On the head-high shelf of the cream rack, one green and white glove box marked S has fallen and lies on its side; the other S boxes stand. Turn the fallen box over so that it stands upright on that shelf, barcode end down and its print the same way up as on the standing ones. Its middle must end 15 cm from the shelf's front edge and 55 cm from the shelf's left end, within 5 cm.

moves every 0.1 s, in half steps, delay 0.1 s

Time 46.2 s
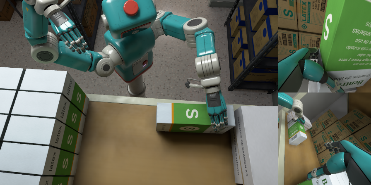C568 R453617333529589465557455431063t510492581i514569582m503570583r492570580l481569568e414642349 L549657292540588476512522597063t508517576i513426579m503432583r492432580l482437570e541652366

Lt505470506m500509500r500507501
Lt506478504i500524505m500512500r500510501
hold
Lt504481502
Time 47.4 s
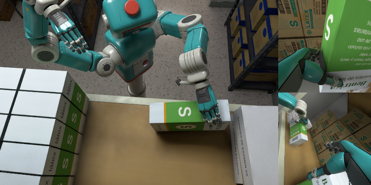C568 R453617333529589465557455431063t510492581i514569582m503570583r492570580l481569568e414642348 L542647292558577473516521596063t512507581i514431582m503436583r491436581l481434569e535647366

L446456510496500462500t499477502r500503500
L445462508496504464500
L446468506497510466500
L447472502496516468500
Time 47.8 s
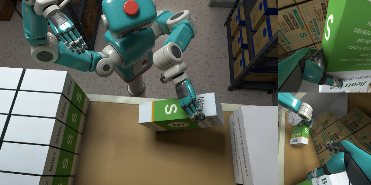C568 R452617333529589465557455431063t510492581i514569582m503570583r492570580l481569568e414642348 L530637292578555469525518595063t511507581i514431582m503436583r491435580l481434569e525642366

L450476501493520469500t499478502
L454476502493524471500
L457476504494528474500e494490510
L461478506494530478500t497478502i500515502r500504501
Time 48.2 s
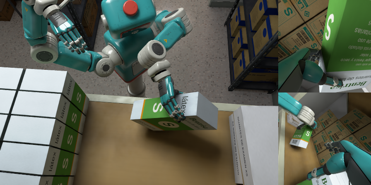C568 R452617333529589465557455431063t510492581i514569582m503570583r492570580l481569568e414642348 L520633291581538456542515590063t511507581i514431582m503436583r492435580l481434569e523640366

L461480506491530479500
L462484504491532481500
L462488504490532483500i499513502m500507500r500508501
L460492503489532485500
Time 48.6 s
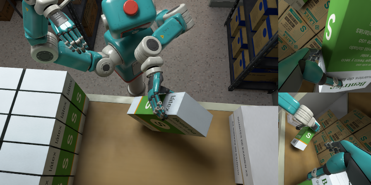C568 R453617333529589465557455431063t510492581i514569582m503570583r492570580l481569568e414642348 L512629290574523436563512577063t511507581i515433582m503436583r492435581l481434569e524639369

L460496503489532485500
L461498501489534485500
L463498500488534487500
L464500498487534488500
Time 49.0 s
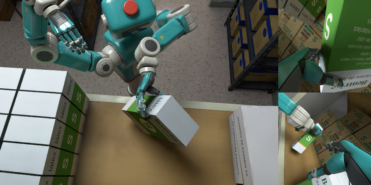C568 R452617333529589465557455431063t510492581i514569582m503570583r492570580l481569568e414642348 L502628289555508417582509556063t512508581i514433582m504437583r492436581l481434569e528640369

L463502496487532488500t496479502r500506500
L462502493485532489500
L457502484485530489500
L454504475486524492500t494479502i500512502r500505501
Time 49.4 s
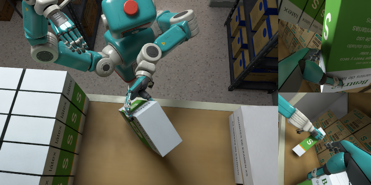C568 R453617333529589465557455431063t510492581i514569582m503570583r492570580l481569568e414642348 L494628286537496407593506537063t512507581i514433582m504437583r492436581l481434569e529643367

L457502463492514494500e448512468
L463500459r500507501e431506474
L477496477e450504484
L492496499e481504494
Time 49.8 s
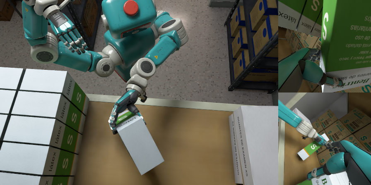C568 R452618332529589465557455431063t510492581i514569582m503570583r492570580l481569568e414642348 L485629277529491405596505528063t511508581i514432582m504437583r493436581l481434569e520645360

Le496504498
hold
Lt493480502r500506500
hold
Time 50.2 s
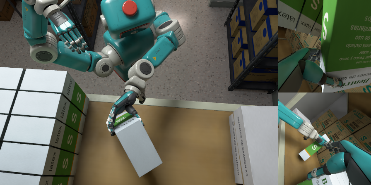C568 R453617333529589465557455431063t510492581i514569582m503570583r492570580l481569568e414642349 L485628277529491405596505528063t511508581i514433582m504437583r493436581l481434569e518646360

hold
L493502506
L495502507
Lt496480502i500511502m499507500
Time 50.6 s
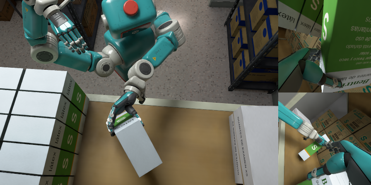C568 R452618332529589465557455431063t510492581i514569582m503570583r492570580l481569568e414642348 L484629276529491405596505528063t509508581i514433582m504437583r493436581l481434569e517646360

L502500510
hold
Lt497480502r499507501
L503500503
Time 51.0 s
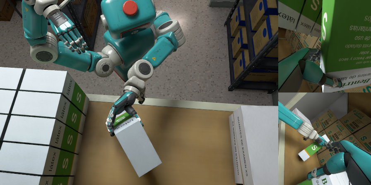C568 R453617333529589465557455431063t510492581i514569582m503570583r492570580l481569568e414642349 L484629277529491405596505528063t510508581i514433582m504436584r493436581l481434569e518646360

L507498494
L508496492498500499500t498469501i499523500m499521497r500502500l500509503
L504502500494500498500t497466500r501500499l500511503
L497514514492500494500e515502500
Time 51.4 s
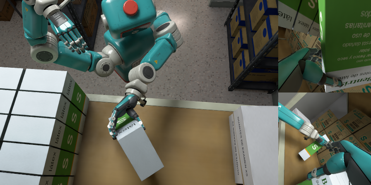C568 R452618333529589465557455431063t510492581i514569582m503570583r492570580l481569568e414642348 L485629274529490405596505528061t510507581i515436582m504437584r492441582l481439571e516647359

L488516530487500490500t498465500i499519500m499518497r501502500e531510498
L481516540481500488500r500504500e535522493
L480516544478500485500e532524491
L480520544475498483500e526518495
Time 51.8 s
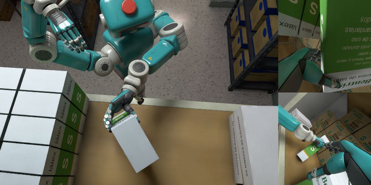C568 R452617334529589465557455432063t510492581i514569582m503570583r492570580l481569568e414642348 L482631280527477406596501528060t506507581i513436582m502437584r491440581l481444572e522648359

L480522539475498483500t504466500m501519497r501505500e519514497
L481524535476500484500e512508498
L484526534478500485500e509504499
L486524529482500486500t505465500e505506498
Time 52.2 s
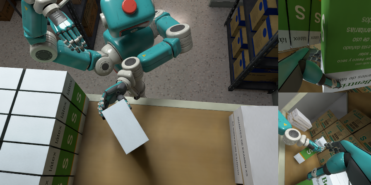C568 R452617334529589465557455432063t510492581i514569582m503570583r492570580l481569568e414642348 L476634289524458412596494529060t506507581i513436582m501437584r491440581l481445572e526651358

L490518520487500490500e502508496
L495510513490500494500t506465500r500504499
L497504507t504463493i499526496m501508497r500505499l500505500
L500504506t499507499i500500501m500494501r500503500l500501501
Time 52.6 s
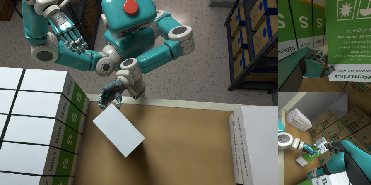C568 R452617332529589465557455431063t510492581i514569582m503570583r492570580l481569568e414642348 L474637293521449417595491529014t511478582i514452582m503455581r492447580l481445572e527652358

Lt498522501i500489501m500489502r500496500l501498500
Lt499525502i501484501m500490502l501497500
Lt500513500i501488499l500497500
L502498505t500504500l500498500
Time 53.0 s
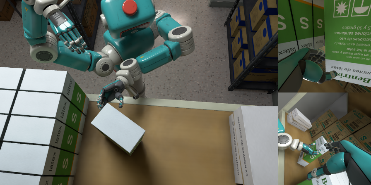C568 R452617333529589465557455431063t510492581i514569582m503570583r492570580l481569568e414642348 L474638293521449417595491529039t510493582i513443583m503445583r492444580l482444572e528653358

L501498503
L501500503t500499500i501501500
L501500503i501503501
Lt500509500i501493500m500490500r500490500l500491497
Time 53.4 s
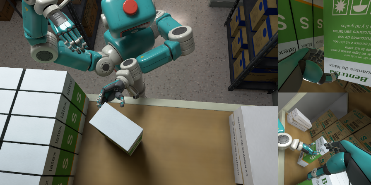C568 R452617333529589465557455431063t510492581i514569582m503570583r492570580l481569568e414642348 L474638293521449417595491529043t510494582i514438582m503444583r492444580l482443572e528653358

L500498504t500519497i501480494m500478495r500480496l500483491
L499498508t500525492i501471484m500473490r500474490l498479485e494490504
L498498510t500519490i500477482r500481491e491484507
L495500513i500491491e491486507
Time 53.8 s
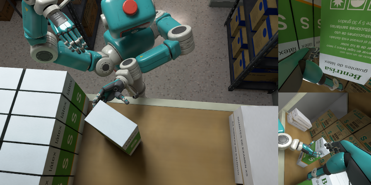C568 R453617333529589465557455431063t510492581i514569582m503570583r492570580l481569568e414642348 L473637293521449417595491529063t510516578i515414572m503420577r492421574l481425563e528652358

L491500516t500504496i499503502
L487498521i499507506
L484494528i499506505
L487492538
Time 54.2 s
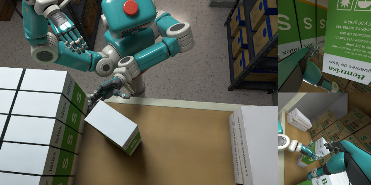C568 R452617333529589465557455431063t510492581i514569582m503570583r492570580l481569568e414642348 L471637296521449417595491529063t510522572i514413571m503415573r492415571l480420558e526649359

L504490549
L525488554
L552490552
L566492549
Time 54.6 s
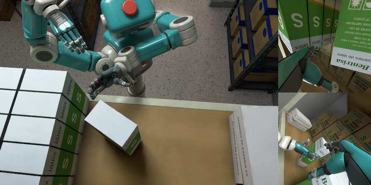C568 R452617333529589465557455431063t510492581i514569582m503570583r492570580l481569568e414642348 L473636305521449417595491529063t510522572i514415572m503415573r492415571l480420558e529646363

L574494546
L572494541
L568496535
L562496532
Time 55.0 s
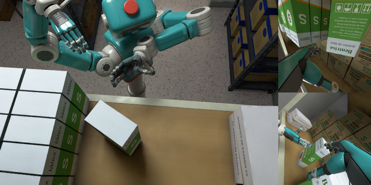C568 R453617333529589465557455431063t510492581i514569582m503570583r492570580l481569568e414642348 L489634313521449417595491529063t510522572i514415572m503415573r492415571l480420558e543647373

L555496529
L544498525
L524498514
hold
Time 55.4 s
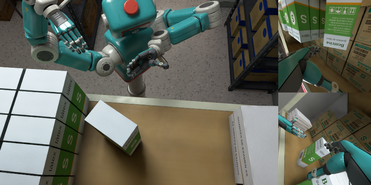C568 R453617333529589465557455431063t510492581i514569582m503570583r492570580l481569568e414642348 L500634318521449417595491529063t510522572i514415572m503415573r492415571l480420558e552651383

hold
hold
hold
hold
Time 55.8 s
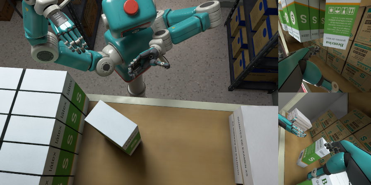C568 R453617333529589465557455431063t510492581i514569582m503570583r492570580l481569568e414642348 L500634318521449417595491529063t510522572i514415572m503415573r492415571l480420558e553651383

L502496505
L503494503
hold
hold
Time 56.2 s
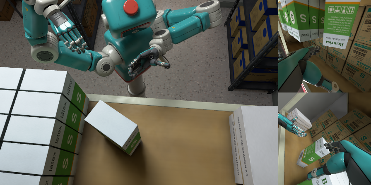C568 R453617333529589465557455431063t510492581i514569582m503570583r492570580l481569568e414642348 L500633318521449417595491530063t510522572i514415572m503415573r492415571l480420558e553651383

hold
hold
hold
hold
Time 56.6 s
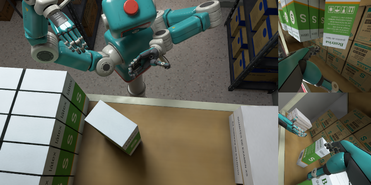C568 R453617333529589465557455431063t510492581i514569582m503570583r492570580l481569568e414642348 L500633318521449417595491529063t510522572i514415572m503415573r492415571l480420558e553651383

hold
hold
hold
hold
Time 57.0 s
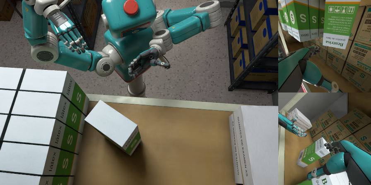C568 R452617333529589465557455431063t510492581i514569582m503570583r492570580l481569568e414642348 L500633318521449417595491529063t510522572i514415572m503415573r492415571l480420558e553651383

done
